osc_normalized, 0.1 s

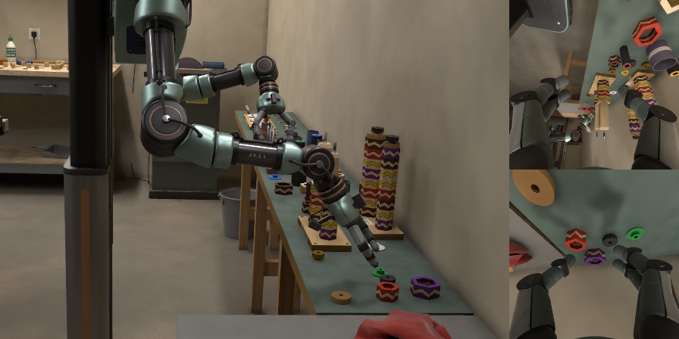R 520 -463 82, 55 -11 -83, 20 98 0, 55, tips 0 -36 145, 12 36 147, -12 36 146. L 416 203 195, 7 -57 -82, 99 13 0, 72, tips 0 45 145, 12 -44 147, -12 -44 147. Base. Camera 70 -1771 594, 14 96 -24, 99 -13 5

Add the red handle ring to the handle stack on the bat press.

[0.034, -0.058, -0.077, 0.008, -0.013, -0.045, 0.12, 0.000, 0.000, 0.000, 0.000, 0.000, 0.000, 0.000, 0.000, 0.000, 0.000, 0.000, 0.000, 0.000, 0.000, 0.000, -0.16, 0.000, 0.000, 0.000, 0.000, 0.000, 0.000, 0.000, 0.000, 0.000, 0.000, 0.000, 0.000]
